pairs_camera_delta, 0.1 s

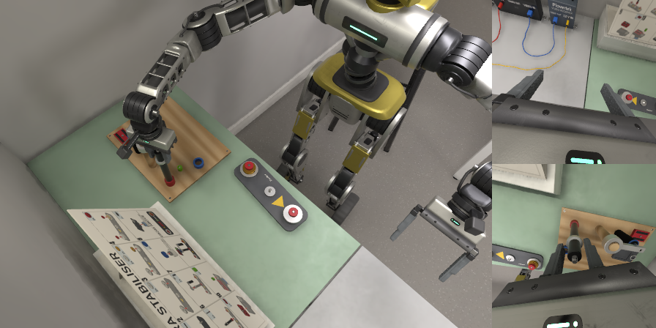R -234 -22 969, 0 49 87, -93 -31 17, 36. L 371 194 762, -49 78 39, -70 -62 36, 110. Base. Camera 1004, 1 -49 -87

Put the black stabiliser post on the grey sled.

R: position x=+0 y=+0 z=+0 grip=-8 | base forward=+0 left=+0 turn_left=+0.0
